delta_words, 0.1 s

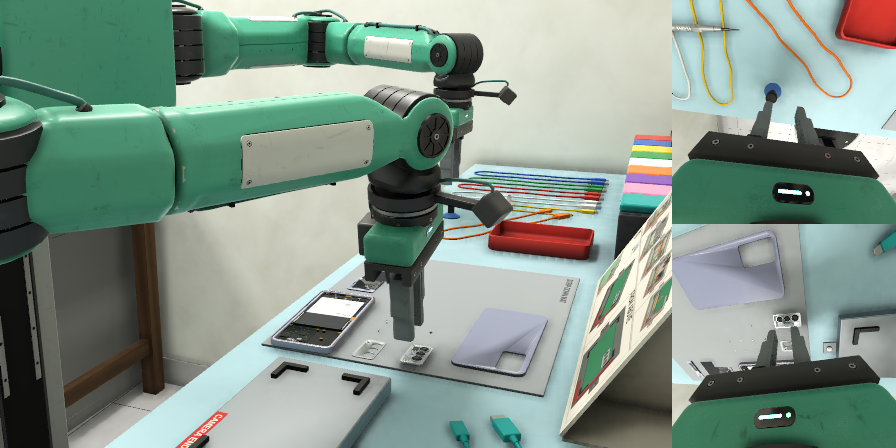R 75 298 716, 7 98 16, -39 18 -90, 21. L 201 260 1286, -1 100 0, -40 -1 -92, 34. Base. Camera 337, 0 26 97, 100 0 0

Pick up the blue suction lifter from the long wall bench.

R left 26 up 4 away 13 tipaway 9 tipright 3 close 21 L right 6 down 8 away 13 tipaway 0 B500500500
